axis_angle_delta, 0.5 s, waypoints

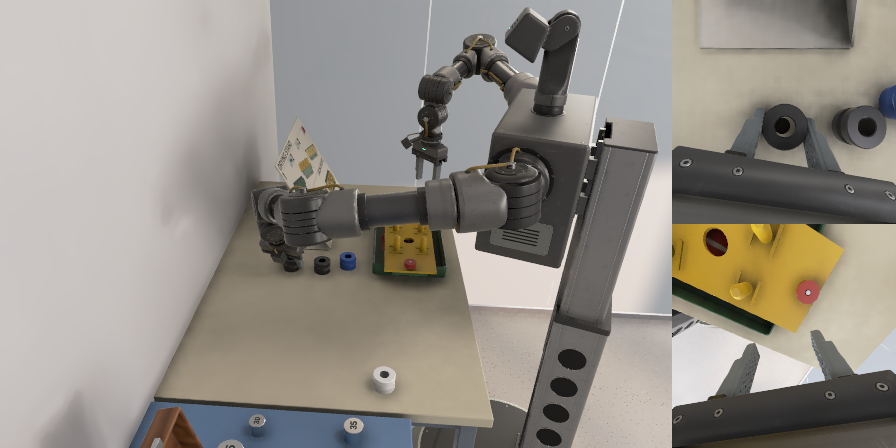R 381 -330 131, 0 0 -100, 86 -50 0, 62. L 623 121 20, 5 -50 -86, -100 -10 -1, 44. Base. Camera -10 1181 838, 37 -79 -49, -90 -43 0

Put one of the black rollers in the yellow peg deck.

right position: 0.0 0.0 0.0
left position: -0.3 3.0 5.2; rotation: 0.10 -0.79 0.60 0.1; gripper: 3.4
base: 0.0 0.0 0.0
